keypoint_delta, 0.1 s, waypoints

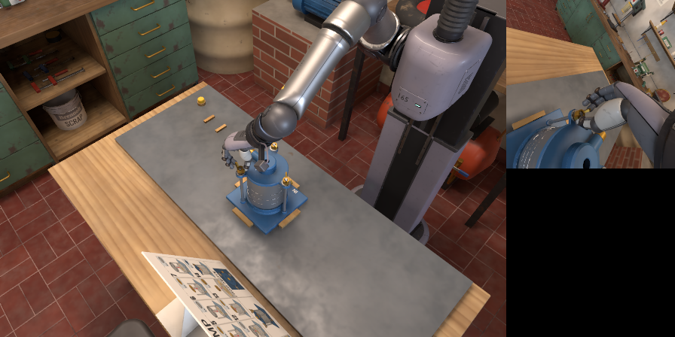R -56 716 582, 0 100 0, -91 0 42, 19, tips 12 22 105, 20 54 105, 5 53 105, -8 34 55. Base. Camera 1755, -2 78 62, 100 3 0

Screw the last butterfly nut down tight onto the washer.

R504499496471500494526500505t504506499i500499500m500495498r500500500 B500500500
